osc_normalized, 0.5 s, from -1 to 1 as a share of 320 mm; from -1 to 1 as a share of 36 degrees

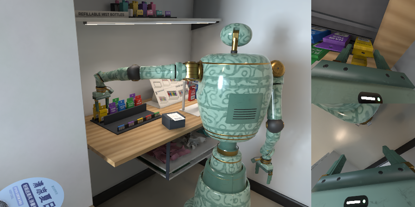R 87 -311 468, 0 0 -100, 98 18 0, 110. L 291 773 925, 0 1 -100, -66 75 0, 66. Base. Camera -1273 557 1500, 94 -8 -33, -9 -100 1

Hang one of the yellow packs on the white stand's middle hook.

[0.000, 0.000, 0.000, 0.000, 0.000, 0.000, -1.00, 0.000, 0.000, -0.006, 0.000, 0.000, 0.000, 0.19, 0.000, 0.000, 0.000]
